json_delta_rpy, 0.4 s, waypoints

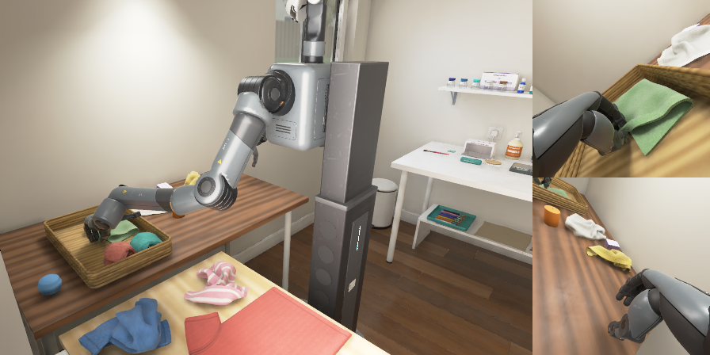R 514 -184 861, 0 1 -100, 85 53 0, 39, tips 17 19 124, 26 75 125, 6 75 125, -15 75 121. L 512 535 765, 30 -2 -96, -95 4 -30, 0, tips 18 -42 121, 25 -60 124, 6 -59 124, -13 -55 121. Base. Camera -560 910 1378, 61 -70 -36, -75 -66 2

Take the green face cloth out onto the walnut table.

{"right": {"position": {"x": -1.5, "y": -0.7, "z": 0.4}, "thumb": {"thumb_x": 0.2, "thumb_y": 0.5, "thumb_z": 0.0}, "index": {"index_x": -0.4, "index_y": -0.8, "index_z": -0.1}, "middle": {"middle_x": 0.0, "middle_y": 0.1, "middle_z": 0.0}, "ring": {"ring_x": 0.1, "ring_y": 0.1, "ring_z": 0.0}}, "left": {"position": {"x": 16.7, "y": -28.4, "z": 150.7}, "rotation": {"roll": 0.2, "pitch": 1.6, "yaw": 0.3}, "thumb": {"thumb_x": 1.0, "thumb_y": -10.0, "thumb_z": -4.0}, "index": {"index_x": -1.0, "index_y": 9.0, "index_z": -3.0}, "middle": {"middle_x": 0.0, "middle_y": 3.5, "middle_z": -1.3}, "ring": {"ring_x": -0.1, "ring_y": 0.2, "ring_z": 0.0}}}
